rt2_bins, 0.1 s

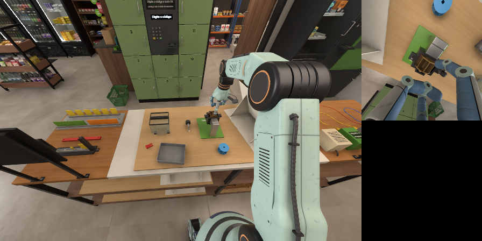R 588 -57 1057, 1 -1 -100, -1 100 -1, 55, tips 0 28 103, 34 19 147, -34 19 147. Base. Head -4 48. Camera 48 205 1559, 67 -4 -74, -7 -100 0

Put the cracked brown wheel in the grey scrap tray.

0 128 128 120 128 128 128 155 128 128 128 128 128 128 128 128 128 128 128 128 128 128
